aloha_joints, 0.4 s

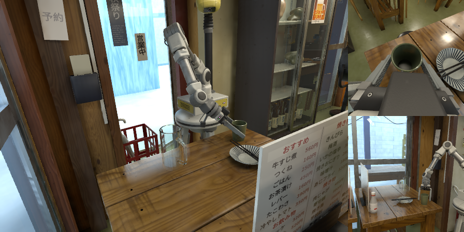R joints 67 43 36 120 47 36 -134, 454 -97 41, 43 62 -66, 82 -57 0, 80. Torso joints 133. Camera 1053 -731 443, -84 42 -35, 47 88 -7
[1.163, 0.747, 0.626, 2.086, 0.817, 0.630, -2.347, 1.00, 0.133]

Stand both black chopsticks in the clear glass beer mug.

[1.158, 0.623, 0.630, 2.073, 0.805, 0.722, -2.227, 1.00, 0.133]
